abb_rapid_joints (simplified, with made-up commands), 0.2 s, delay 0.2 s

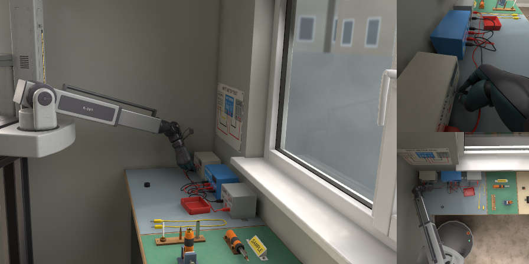R joints -45 73 215 -33 -65 152, 640 449 37, 45 40 -80, 19 -92 -35, 0, tips 14 43 120, 16 62 122, 7 33 71, -8 29 65, -17 31 57. Torso joints 690. Base. Camera 857 -1565 678, -10 97 -22, 99 11 4
MoveAbsJ [-45.2,72.5,214.6,-33.4,-65.3,151.7], v10, fine, tool0;
g_MoveTo 0.0;
Set_thumb [14.1,42.7,120.2];
Set_index [15.7,62.3,122.1];
Set_middle [6.7,32.6,71.2];
Set_ring [-7.7,29.0,64.8];
Set_little [-16.9,31.1,57.3];
Set_torso [689.7];
Set_base [0.0,0.0,0.0];

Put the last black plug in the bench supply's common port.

MoveAbsJ [-45.6,74.0,253.7,-30.9,-75.1,158.4], v800, fine, tool0;
g_MoveTo 0.5;
Set_thumb [25.7,82.9,91.8];
Set_index [28.7,10.3,86.1];
Set_middle [6.7,32.9,70.6];
Set_ring [-8.1,29.8,64.1];
Set_little [-16.1,31.2,58.6];
